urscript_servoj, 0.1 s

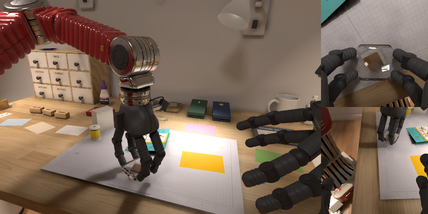R joints 96 10 -49 62 121 -107 21, 553 33 145, -59 60 -53, 71 70 0, 126, tips 18 -74 147, 18 74 147, -18 74 147, -18 -74 147. L joints -28 128 54 127 -69 76 -10, 448 231 37, 0 0 -100, 26 -96 0, 50, tips 18 33 146, 18 -33 146, -18 -33 146, -18 33 146. Torso joints 177. Camera 318 -121 305, 44 83 -33, 89 -46 2
servoj([1.6783, 0.1768, -0.8610, 1.0800, 2.1149, -1.8721, 0.3650]) # right
rq_move(0) # right
set_thumb([0.018, -0.074, 0.147]) # right
set_index([0.018, 0.074, 0.147]) # right
set_middle([-0.018, 0.074, 0.147]) # right
set_ring([-0.018, -0.074, 0.147]) # right
servoj([-0.4956, 2.2312, 0.9449, 2.2221, -1.2037, 1.3268, -0.1815]) # left
rq_move(153) # left
set_thumb([0.018, 0.033, 0.146]) # left
set_index([0.018, -0.033, 0.146]) # left
set_middle([-0.018, -0.033, 0.146]) # left
set_ring([-0.018, 0.033, 0.146]) # left
set_torso([0.177])

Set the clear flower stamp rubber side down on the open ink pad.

rq_move(138) # left
set_thumb([0.018, 0.038, 0.146]) # left
set_index([0.018, -0.038, 0.146]) # left
set_middle([-0.018, -0.038, 0.146]) # left
set_ring([-0.018, 0.038, 0.146]) # left
